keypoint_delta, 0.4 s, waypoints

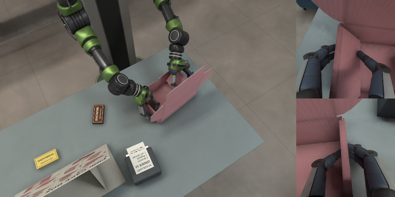R -17 980 447, 40 75 -52, -78 -2 -62, 3, tips 0 -10 143, 12 10 147, -12 10 146. L 142 955 595, 40 76 -51, -77 -3 -64, 48, tips 0 36 145, 12 -29 147, -12 -29 147. Base. Camera 1004, -4 87 48, 100 4 0

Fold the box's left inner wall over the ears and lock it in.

R494517504505493497513493502t500521488i500477489m500482491 L504514487516521540489509517t500488499i500506498m500505498 B500500500
